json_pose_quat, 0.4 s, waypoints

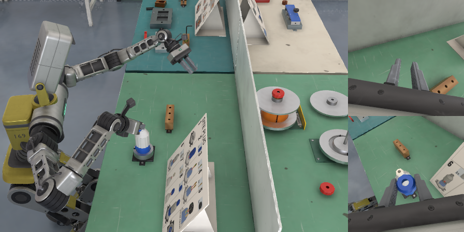R 409 -188 217, 42 64 -64, 84 -55 1, 37. L 680 212 181, 57 -59 -57, -72 -70 0, 23. Base. Camera 442 -1343 1214, 7 76 -64, 99 -11 -2
{"right": {"position": [0.409, -0.188, 0.217], "rotation": [0.198, -0.798, -0.431, -0.372], "gripper": 0.037}, "left": {"position": [0.680, 0.212, 0.181], "rotation": [0.180, 0.816, -0.345, 0.427], "gripper": 0.023}, "base": [0.000, 0.000, 0.000]}

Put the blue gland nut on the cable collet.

{"right": {"position": [0.423, -0.129, 0.199], "rotation": [0.247, -0.736, -0.530, -0.341], "gripper": 0.023}, "left": {"rotation": [0.177, 0.817, -0.349, 0.424]}}
